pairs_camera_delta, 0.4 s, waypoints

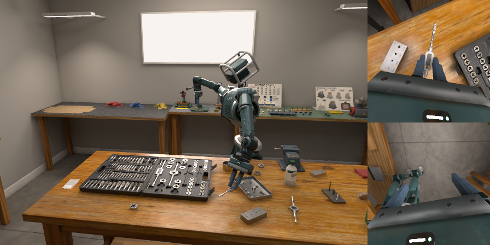R 116 -160 2290, 1 96 29, -7 -28 96, 110. L 229 293 1227, -39 92 -10, -68 -21 71, 20. Base. Camera 756, -1 -96 -29

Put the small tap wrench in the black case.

R: position x=+0 y=+0 z=+0 | L: position x=-25 y=-15 z=+49 rotation rx=+0.0 ry=+25.0 rz=+7.5 grip=-20 | base forward=+0 left=+0 turn_left=+0.0
